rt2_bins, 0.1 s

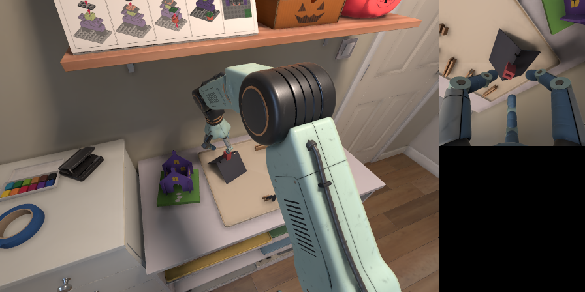R 576 -19 157, 7 -23 -97, 97 25 1, 55, tips 0 -36 146, 31 18 147, -31 18 147. Base. Camera 51 182 710, 67 -24 -70, -34 -94 0

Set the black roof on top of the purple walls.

0 129 123 123 127 128 130 156 128 128 128 128 128 128 128 128 128 128 128 128
